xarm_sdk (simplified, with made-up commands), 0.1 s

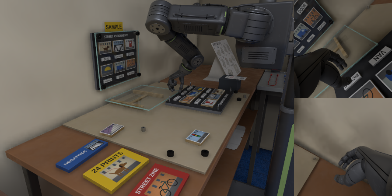R 542 -301 293, 0 0 -100, 98 -18 0, 24, tips 13 21 104, 20 57 105, 6 58 105, -8 34 55, -18 33 50. L 411 46 72, 0 0 -100, -100 3 0, 25, tips 12 -21 104, 20 -58 105, 6 -58 105, -8 -34 51, -18 -34 46. Base. Camera -37 1021 394, 51 -79 -32, -84 -54 -2
right.set_servo_cartesian([541.9, -300.9, 292.8, 179.8, -0.2, 79.4])
right.set_gripper_position(250)
right.move_thumb(12.7, 21.0, 104.3)
right.move_index(20.2, 57.1, 105.3)
right.move_middle(5.7, 57.6, 105.5)
right.move_ring(-8.2, 33.8, 55.2)
right.move_little(-18.2, 32.8, 49.9)
left.set_servo_cartesian([410.7, 46.0, 71.9, 179.8, 0.0, -91.8])
left.set_gripper_position(262)
left.move_thumb(12.3, -20.6, 104.3)
left.move_index(19.6, -57.9, 105.3)
left.move_middle(5.6, -58.3, 105.3)
left.move_ring(-7.8, -34.2, 50.9)
left.move_little(-18.4, -33.9, 45.6)
base.move(0.0, 0.0, 0.0)

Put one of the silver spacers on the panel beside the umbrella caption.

right.set_servo_cartesian([542.1, -300.9, 292.5, 179.7, -0.1, 79.4])
right.set_gripper_position(252)
right.move_thumb(12.8, 20.7, 104.4)
right.move_index(20.2, 56.3, 105.3)
right.move_ring(-8.2, 33.8, 55.3)
right.move_little(-18.1, 32.9, 50.0)
left.set_servo_cartesian([441.7, -15.2, 86.3, 179.8, 0.1, -102.3])
left.set_gripper_position(269)
left.move_thumb(12.5, -20.9, 104.3)
left.move_index(19.5, -57.6, 105.3)
left.move_middle(5.6, -58.0, 105.3)
left.move_ring(-7.8, -34.0, 52.6)
left.move_little(-17.9, -33.3, 48.1)
base.move(0.0, 0.1, 0.0)
